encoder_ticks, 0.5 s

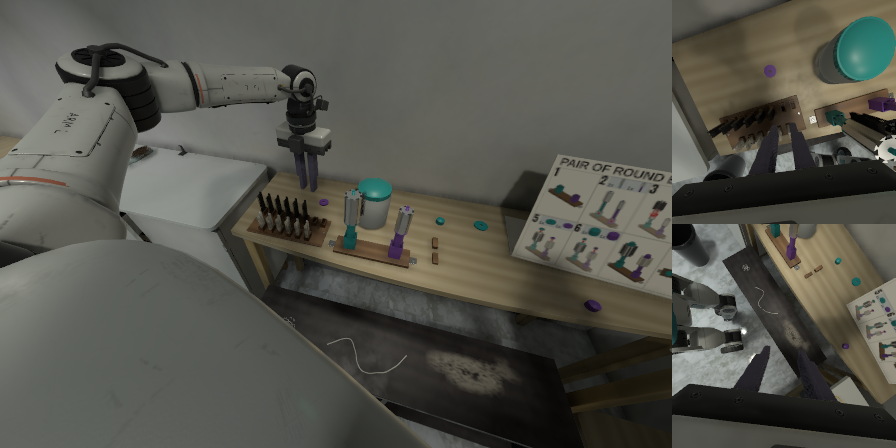R joints 118 64 -98 104 -65 89 -29, 443 -263 328, 9 28 -96, 95 -32 0, 51. L joints 108 58 -117 74 -78 81 27, 517 447 175, 0 -1 -100, 24 -97 1, 21. Torso joints 326. Base. Head 38 46. Camera 134 50 576, 55 43 -72, 61 -79 0
3392,2776,930,3231,1305,3057,1717,51,3273,2712,717,2895,1165,2971,2352,21,326,0,0,2048,2479,2569

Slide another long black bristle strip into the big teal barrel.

3391,2776,929,3232,1305,3057,1717,51,3217,2723,674,2865,1168,2886,2403,21,326,0,0,2048,2477,2569
